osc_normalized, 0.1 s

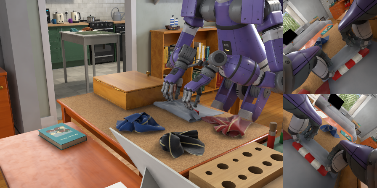R 360 -27 829, 0 0 -100, 99 14 0, 20, tips 15 29 125, 21 64 126, 4 64 125, -13 65 121. L 365 99 828, 0 1 -100, -98 21 0, 17, tips 15 -31 124, 21 -64 125, 4 -64 125, -13 -65 122. Base. Camera 1189 924 1239, -54 -79 -30, -83 56 -1

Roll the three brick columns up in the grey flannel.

[0.000, 0.000, 0.000, 0.000, 0.000, 0.000, 0.58, 0.000, 0.000, 0.000, 0.000, 0.000, 0.000, 0.000, 0.000, 0.000, 0.000, 0.000, 0.000, 0.000, 0.000, 0.000, 0.000, 0.000, 0.000, 0.59, 0.000, 0.000, 0.000, 0.000, 0.000, 0.000, 0.000, 0.000, 0.000, 0.000, 0.000, 0.000, 0.000, 0.000, 0.000]
